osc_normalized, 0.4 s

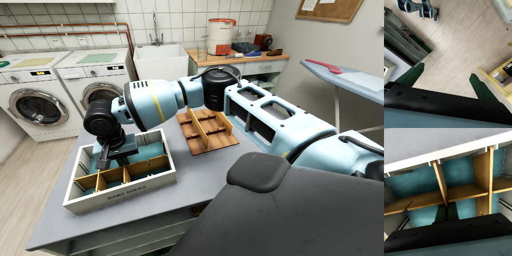R 545 -116 43, 1 0 -100, 44 90 1, 3. L 356 385 291, 0 0 -100, 0 100 0, 110. Base. Head -46 41. Camera 183 -61 468, 52 -55 -65, -72 -69 0

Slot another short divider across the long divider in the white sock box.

[0.001, 0.000, 0.024, -0.004, 0.007, -0.001, 0.47, 0.000, 0.000, 0.000, 0.000, 0.000, 0.000, -1.00, 0.000, 0.000, 0.000, 0.000, 0.000]
